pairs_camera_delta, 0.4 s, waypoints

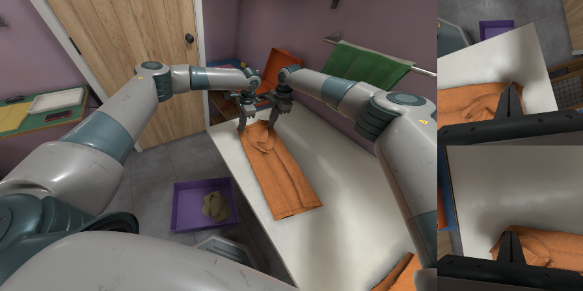R 278 -114 774, 0 63 78, 23 76 -61, 3. L 118 -89 760, 0 63 78, -23 -76 61, 3. Base. Head 18 50. Camera 570, 0 -64 -77

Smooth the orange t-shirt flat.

R: position x=+0 y=+12 z=+20 rotation rx=-0.5 ry=+0.3 rz=+0.3 grip=+2 | L: position x=-1 y=+10 z=+17 rotation rx=-0.4 ry=+0.1 rz=-0.4 grip=-3 | base forward=+0 left=+0 turn_left=+0.0
